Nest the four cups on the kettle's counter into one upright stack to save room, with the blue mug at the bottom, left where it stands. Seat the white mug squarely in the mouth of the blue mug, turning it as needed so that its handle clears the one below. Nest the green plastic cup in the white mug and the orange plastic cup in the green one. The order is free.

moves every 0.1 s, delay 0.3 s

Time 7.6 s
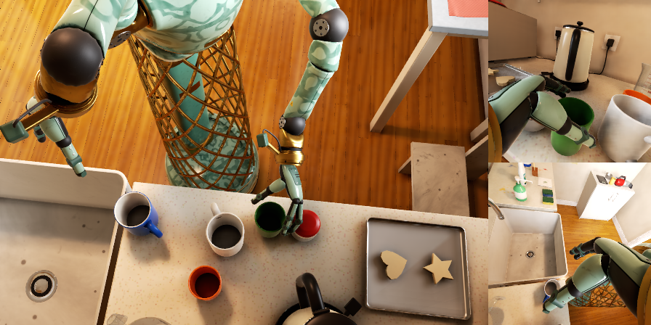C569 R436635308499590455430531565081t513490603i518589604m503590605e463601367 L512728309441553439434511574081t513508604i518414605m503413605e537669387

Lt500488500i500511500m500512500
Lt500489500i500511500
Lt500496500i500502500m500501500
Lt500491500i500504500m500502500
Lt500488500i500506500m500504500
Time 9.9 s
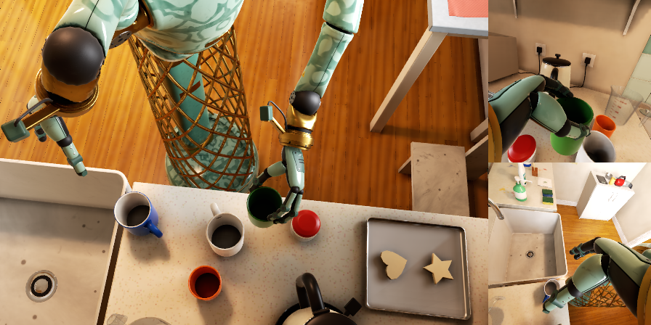C569 R436635308499590455430531565081t513490603i518589604m503590605e463601367 L506694307431554451448511585057t513494605i518428606m503422606e539639387

L481526495499506501500i499500500
L491522499499504501500e500540500
L497512502500502500500e502527502
Le501512501
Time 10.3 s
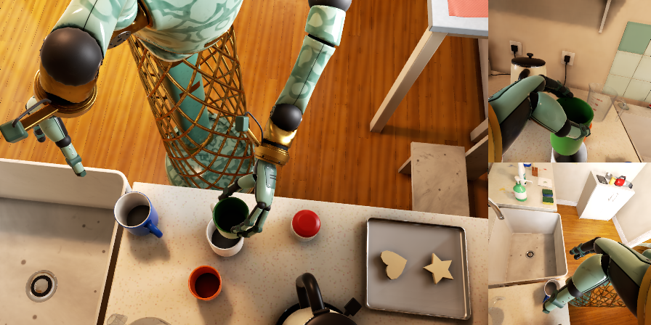C569 R436635308499590456430531565081t513490603i518589604m503590605e463601367 L490695301425554462461511591057t513495605i518428606m504422606e532646382

hold
Lt500494500i500501500m500506499
hold
L499500503
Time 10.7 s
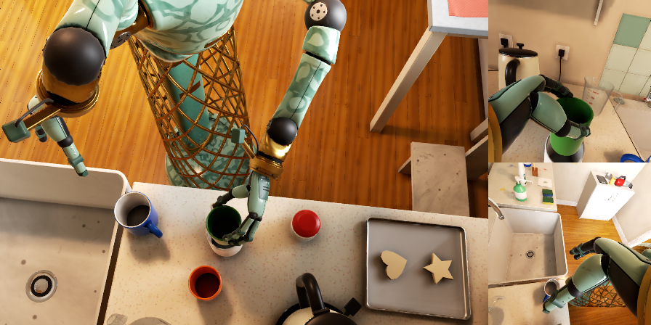C569 R437635308499590455430531564081t513490603i518589604m503590605e463601367 L488701300423554465465511593057t513495605i517428606m504422606e533656382

L499504504499500501500m500505500
L499511505498500501500t500495500
L499517505i500499500m500504500
L499520505499500501500t500496500
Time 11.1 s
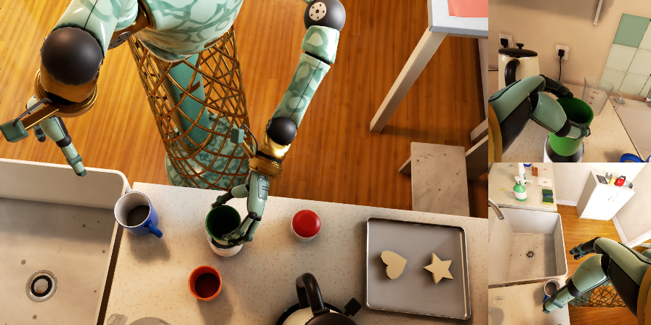C569 R436635308499590455430531565081t513490603i518589604m503590605e463601367 L488701299424554465465511593057t513495605i518428606m503422605e533657382

L499522504
L500524504500499500500t500495500i500501500m501505500e487524503
L500523504e482510498
L498518505t500494500
